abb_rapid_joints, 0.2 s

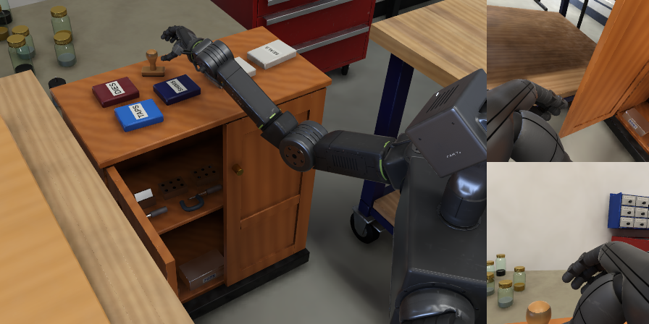R joints 62 22 10 58 157 47 -118, 737 -541 877, 78 -16 -60, 19 -86 47, 49, tips 12 9 104, 17 69 106, 3 70 105, -10 70 103, -24 72 92. L joints -37 14 -26 127 -17 -35 89, 305 45 496, 31 -73 -60, -84 -51 18, 81, tips 13 10 103, 18 -89 104, 3 -89 105, -11 -90 102, -24 -88 86. Torso joints 446. Camera 254 710 1661, 16 -73 -66, -97 -23 2
T_ROB_R: MoveAbsJ [61.9,22.2,9.8,58.5,157.3,47.1,-117.9], vmax, fine, tool0;
T_ROB_R: g_MoveTo 48.6;
T_ROB_R: Set_thumb [12.4,8.5,104.0];
T_ROB_R: Set_index [17.3,69.4,105.5];
T_ROB_R: Set_middle [3.3,70.1,104.9];
T_ROB_R: Set_ring [-10.5,70.1,102.5];
T_ROB_R: Set_little [-23.5,71.9,92.1];
T_ROB_L: MoveAbsJ [-37.4,14.0,-25.6,127.0,-17.0,-34.6,88.9], vmax, fine, tool0;
T_ROB_L: g_MoveTo 80.6;
T_ROB_L: Set_thumb [12.6,10.3,103.3];
T_ROB_L: Set_index [17.8,-89.0,104.3];
T_ROB_L: Set_middle [3.3,-89.5,105.3];
T_ROB_L: Set_ring [-10.6,-90.1,102.1];
T_ROB_L: Set_little [-23.6,-87.9,85.8];
Set_torso [445.9];

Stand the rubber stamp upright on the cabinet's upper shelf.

T_ROB_R: MoveAbsJ [61.8,22.2,9.8,58.7,157.2,47.3,-117.9], vmax, fine, tool0;
T_ROB_R: Set_thumb [12.4,8.6,104.0];
T_ROB_R: Set_index [17.3,69.3,105.6];
T_ROB_R: Set_ring [-10.4,69.7,102.3];
T_ROB_R: Set_little [-23.4,71.2,92.0];
